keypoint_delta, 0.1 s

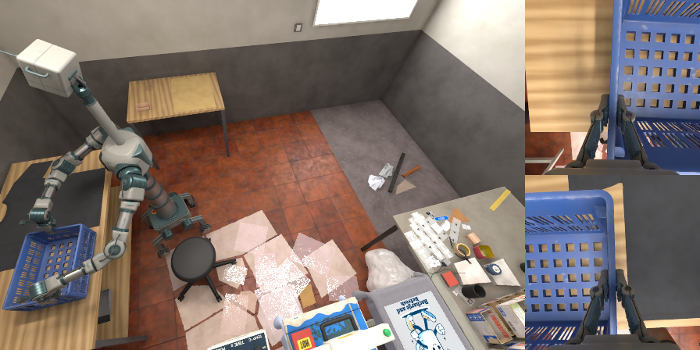R -1199 1391 468, -34 94 -9, -23 0 97, 10. L -1016 1400 111, -32 94 -8, -24 0 97, 10. Base. Camera 2041, 4 84 55, 100 -5 0

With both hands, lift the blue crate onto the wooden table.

R503499498500500506504500487 L497501501503501494499501513 B500500500
